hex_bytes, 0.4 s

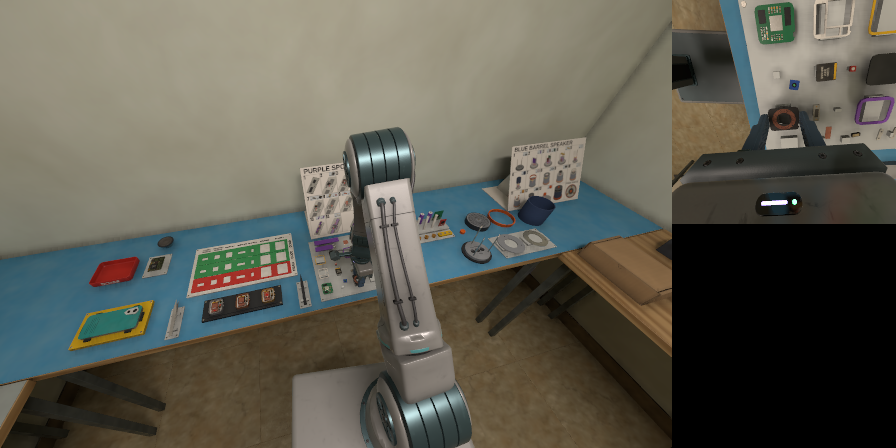R 81 737 482, 0 100 0, -25 0 97, 43. Base. Camera 771, 0 70 72, 100 0 0

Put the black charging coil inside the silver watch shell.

5F092B7F1800800800A2E800800800
